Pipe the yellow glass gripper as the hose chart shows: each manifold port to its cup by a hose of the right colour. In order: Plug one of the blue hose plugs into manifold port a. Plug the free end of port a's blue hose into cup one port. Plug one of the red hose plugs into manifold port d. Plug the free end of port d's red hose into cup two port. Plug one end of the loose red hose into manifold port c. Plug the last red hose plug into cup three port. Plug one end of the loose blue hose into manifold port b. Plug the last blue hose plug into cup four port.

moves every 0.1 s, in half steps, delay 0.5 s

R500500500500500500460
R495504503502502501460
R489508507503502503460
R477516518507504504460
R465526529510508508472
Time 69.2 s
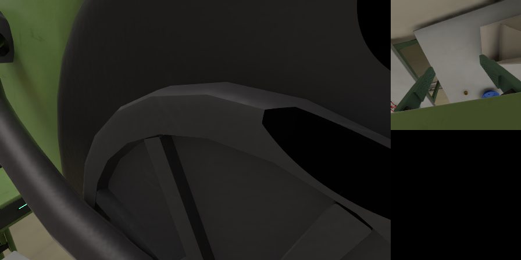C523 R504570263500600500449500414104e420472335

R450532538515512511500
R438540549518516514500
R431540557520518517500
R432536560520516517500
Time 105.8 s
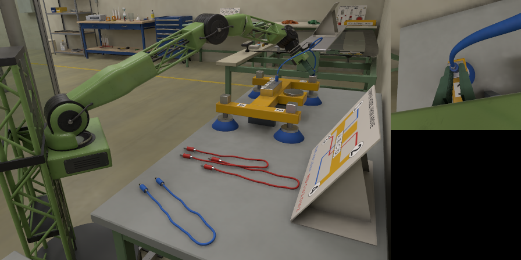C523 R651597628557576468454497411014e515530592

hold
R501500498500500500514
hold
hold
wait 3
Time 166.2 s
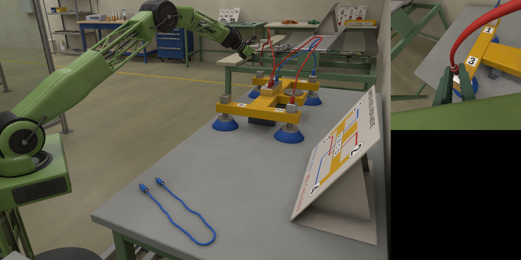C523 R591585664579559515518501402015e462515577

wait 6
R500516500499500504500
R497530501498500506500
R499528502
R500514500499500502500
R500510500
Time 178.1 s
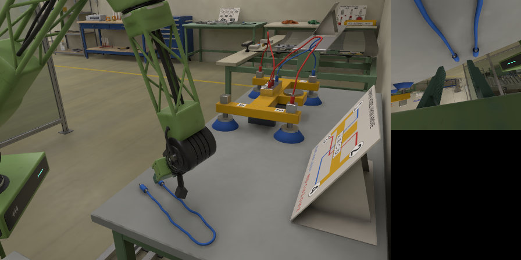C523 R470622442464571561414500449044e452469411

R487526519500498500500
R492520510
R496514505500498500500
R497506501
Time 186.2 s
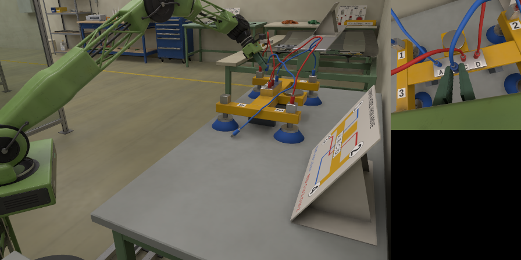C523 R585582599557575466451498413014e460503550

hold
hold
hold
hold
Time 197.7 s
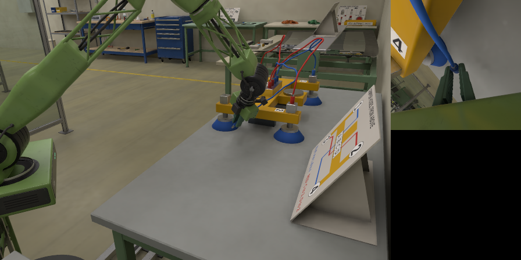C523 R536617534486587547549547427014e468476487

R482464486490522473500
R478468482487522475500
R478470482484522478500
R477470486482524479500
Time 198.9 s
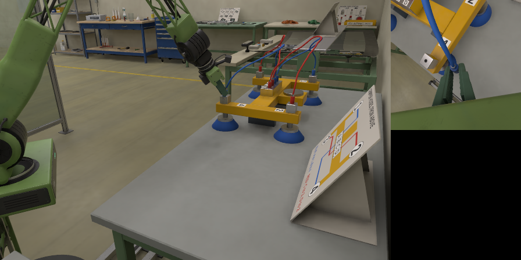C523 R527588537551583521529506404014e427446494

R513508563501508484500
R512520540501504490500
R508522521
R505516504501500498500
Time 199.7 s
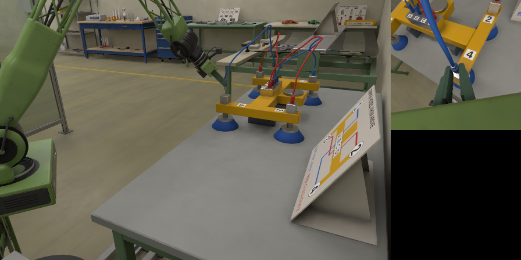C523 R531587560568572512518499402014e427452512

hold
hold
hold
R500508500501500498500
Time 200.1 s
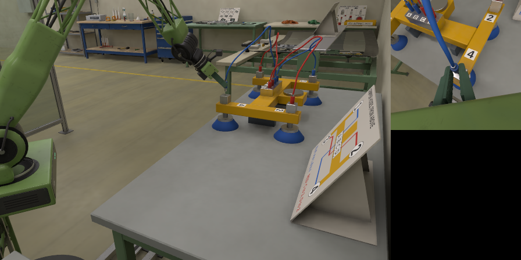C523 R531588560569572512518500402014e428452512

R500516500501500496500
R500516500
R500514500
R500514500
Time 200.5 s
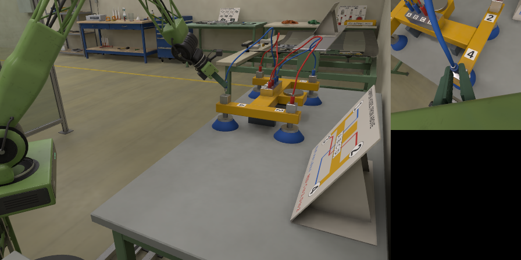C523 R531588560569572512518500402014e428452512

R500514500
R498514499
R500520500
R502522501
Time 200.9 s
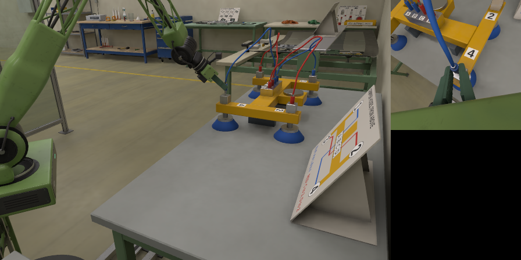C523 R531591560570570513518500402014e429454513

R502522501
R502526501
R502530501
hold
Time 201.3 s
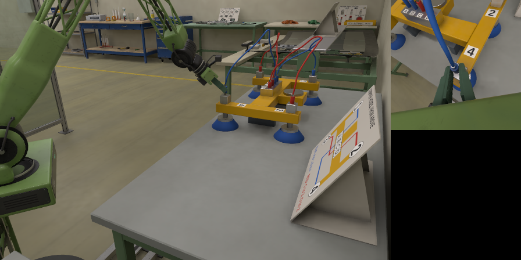C523 R531594560570570513518500402014e431456515

hold
R500516500
R500510500
R500504500
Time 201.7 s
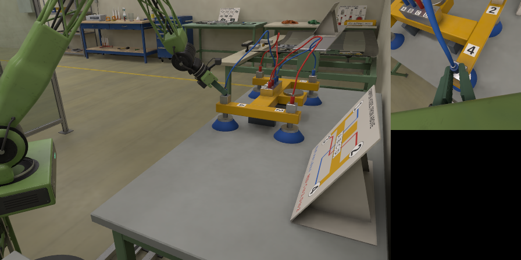C523 R531596560571569513518500402014e433457516

R500500500
R500498500
hold
hold
hold
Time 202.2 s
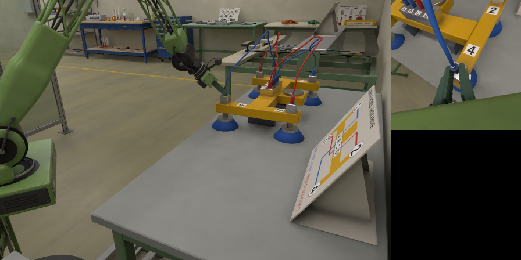C523 R531596560571570513518500402014e432457515

hold
R500498500500500500514
hold
hold
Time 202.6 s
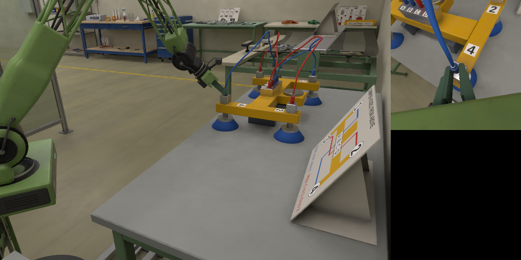C523 R531596560570571513518500402014e432456515

hold
hold
hold
R494496500
R488488498
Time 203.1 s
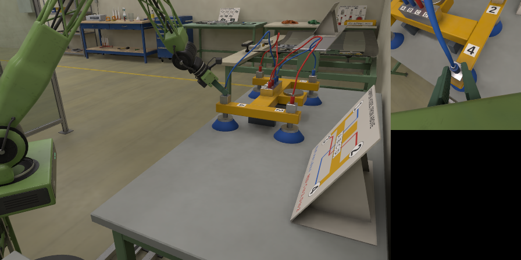C523 R531596560570571513518500402028e432456515

R474472496
R460460493
R446448493
R439442493
R434436495498500499500
R433436499498500499540
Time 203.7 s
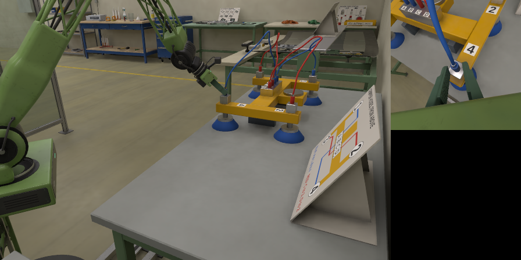C523 R530595560570571513518500402028e431455515

R434438502500500500540
R436440502500500500540
R442448502500500500540
R453458502499500502540
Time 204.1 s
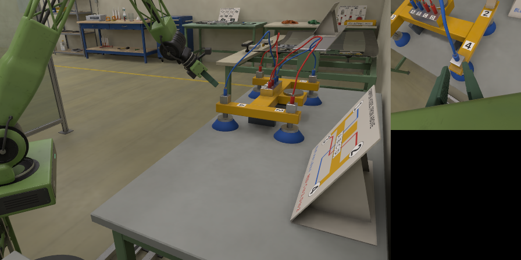C523 R517582558570570513518500402028e414444508

R470472501499500502537
R481484500
R491494501
hold
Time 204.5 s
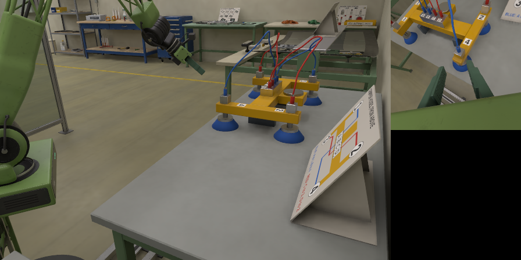C523 R502568558571570513518499402060e398436501

hold
hold
hold
hold
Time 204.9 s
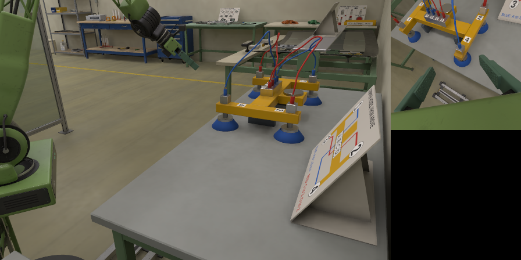C523 R496562558570570512518499402104e392433498

hold
hold
hold
hold
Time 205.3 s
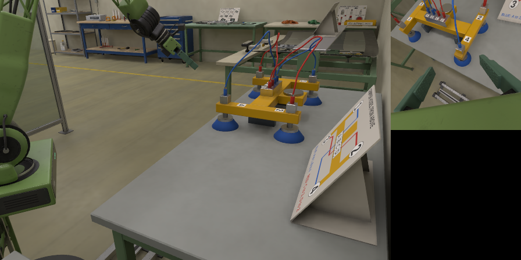C523 R496562558570570512518499402104e392433499

hold
hold
hold
hold
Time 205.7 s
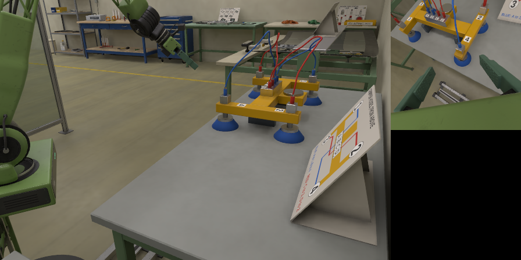C523 R496562558570570512518499402104e392433499

hold
hold
hold
hold
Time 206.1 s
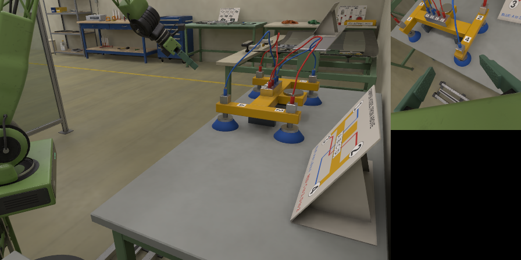C523 R496562558570570512518499402104e392433499

done
